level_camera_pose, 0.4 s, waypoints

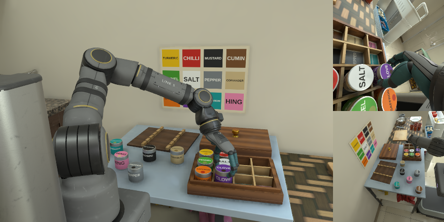R 158 407 692, -2 100 -2, 53 -1 -85, 43, tips 13 10 104, 18 66 105, 3 67 105. Base. Camera 478, -1 30 95, 100 3 0
R539602423498600498553499415043t500500500i500500500m500500500 B500500500

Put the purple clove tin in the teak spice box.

R539604423498600498553499415029t501514498i500492499m500494499
